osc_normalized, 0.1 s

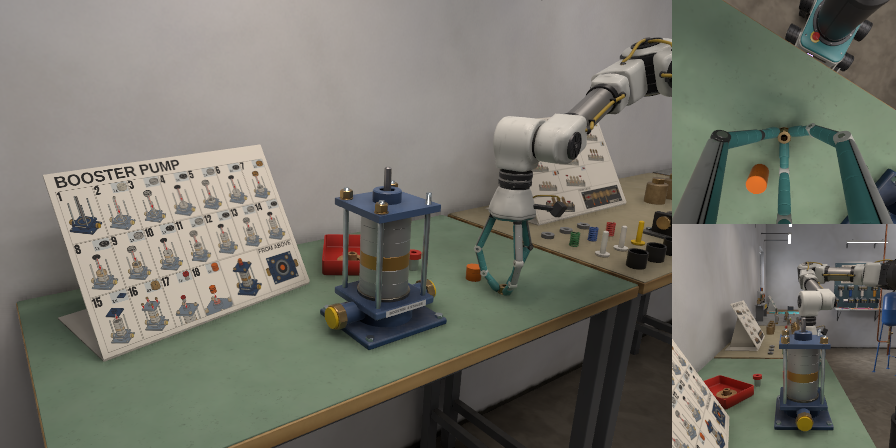R 427 -56 13, -1 0 -100, 9 100 0, 13, tips 0 -13 198, 12 7 198, -10 7 198. Camera -149 811 458, 75 -58 -31, -61 -79 1

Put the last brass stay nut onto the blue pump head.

[0.003, 0.001, 0.028, -0.004, -0.005, 0.014, 1.00, 0.000, 0.000, 0.000, 0.000, 0.000, 0.000, 0.000, 0.000, 0.000]
